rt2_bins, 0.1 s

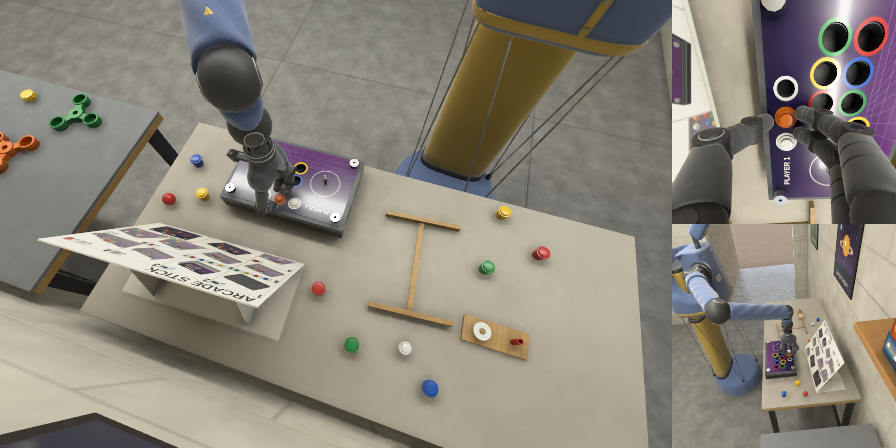R 692 -474 84, 0 0 -100, -100 -2 0, 27, tips 0 -25 177, 15 24 178, -15 24 178. Base. Camera 971 -183 765, -36 -17 -92, -40 92 -1

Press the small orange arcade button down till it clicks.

0 125 128 131 128 131 128 209 128 128 128 128 128 128 128 128 128 128 128 128
